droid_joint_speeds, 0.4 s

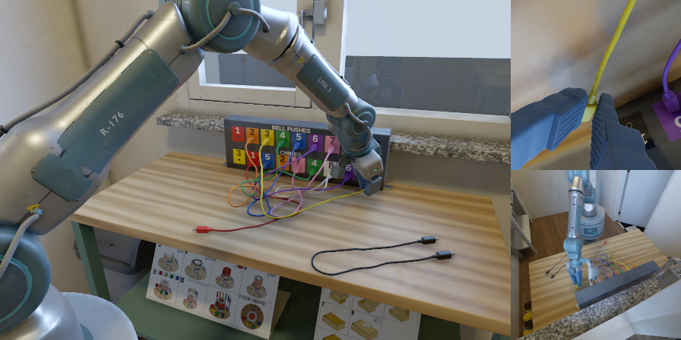R joints 11 46 82 17 22 10, 790 -118 47, 52 1 -86, 48 83 30, 10. Torso joints 67. Base. Camera -7 -451 460, 68 61 -40, 65 -76 -3

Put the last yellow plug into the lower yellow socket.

[0.00, -0.15, -0.05, -0.11, 0.21, 0.06, 1.00, 0.000, 0.000, 0.000, 0.000]
